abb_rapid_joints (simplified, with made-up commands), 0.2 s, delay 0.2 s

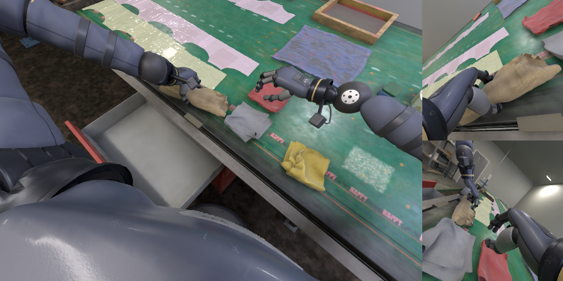R joints 70 42 -84 102 110 -19 -39, 533 17 937, 17 53 -83, 26 79 55, 21, tips 15 29 124, 23 65 125, 6 65 125, -10 40 66, -21 39 60. L joints -56 124 28 124 34 -38 93, 493 261 868, 4 -4 -100, -99 10 -4, 49, tips 15 -16 124, 24 -80 126, 6 -79 126, -10 -40 66, -22 -39 60. Torso joints 655. Base. Head 22 62. Camera 110 24 1347, 43 18 -88, 38 -93 0
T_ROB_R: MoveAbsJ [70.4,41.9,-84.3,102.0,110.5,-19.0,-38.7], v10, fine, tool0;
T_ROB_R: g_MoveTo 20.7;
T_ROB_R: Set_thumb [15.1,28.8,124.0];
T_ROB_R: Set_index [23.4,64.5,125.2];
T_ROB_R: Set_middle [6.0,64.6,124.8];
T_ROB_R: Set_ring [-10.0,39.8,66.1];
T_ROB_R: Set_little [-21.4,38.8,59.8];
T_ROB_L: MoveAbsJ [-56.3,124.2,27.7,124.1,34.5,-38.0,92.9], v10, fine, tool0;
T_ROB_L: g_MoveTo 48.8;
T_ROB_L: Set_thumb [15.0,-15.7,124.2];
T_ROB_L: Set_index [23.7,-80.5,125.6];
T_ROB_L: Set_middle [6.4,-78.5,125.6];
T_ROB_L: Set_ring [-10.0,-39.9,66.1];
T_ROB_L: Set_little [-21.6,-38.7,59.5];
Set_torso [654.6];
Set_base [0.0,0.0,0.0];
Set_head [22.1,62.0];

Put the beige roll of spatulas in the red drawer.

T_ROB_R: Set_thumb [15.2,28.4,124.0];
T_ROB_R: Set_index [23.3,64.6,125.2];
T_ROB_R: Set_middle [5.9,64.5,124.8];
T_ROB_R: Set_ring [-10.0,39.7,66.1];
T_ROB_R: Set_little [-20.8,38.9,59.2];
T_ROB_L: g_MoveTo 28.6;
T_ROB_L: Set_thumb [14.8,-18.6,123.7];
T_ROB_L: Set_index [24.0,-72.7,125.1];
T_ROB_L: Set_middle [6.5,-70.7,124.8];
T_ROB_L: Set_ring [-10.1,-39.9,66.0];
T_ROB_L: Set_little [-21.3,-38.7,59.5];
